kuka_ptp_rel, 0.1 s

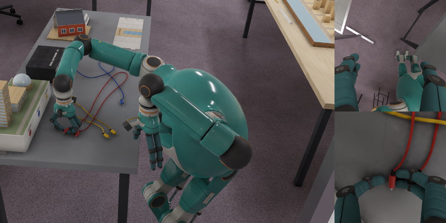R joints 115 73 -79 109 -80 86 107, 491 -197 879, -1 0 -100, -71 70 0, 19, tips 0 -19 129, 12 18 130, -12 17 130. L joints 156 93 -86 112 -52 111 -32, 370 277 1121, 0 0 -100, 0 -100 0, 126, tips 0 75 145, 12 -74 147, -12 -74 147. Torso joints 373. Base. Camera 837 1115 1951, -44 -69 -58, -88 47 10

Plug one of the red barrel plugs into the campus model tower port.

R: PTP_REL {A1 -0.06, A2 0.00, A3 0.03, A4 0.02, A5 -0.02, A6 -0.12, A7 0.03}
R: GRIP(13.1)
R: SET_thumb({thumb_x 0.0, thumb_y 2.1, thumb_z -0.3})
R: SET_index({index_x 0.0, index_y -2.5, index_z -0.1})
R: SET_middle({middle_x 0.0, middle_y -2.4, middle_z -0.4})
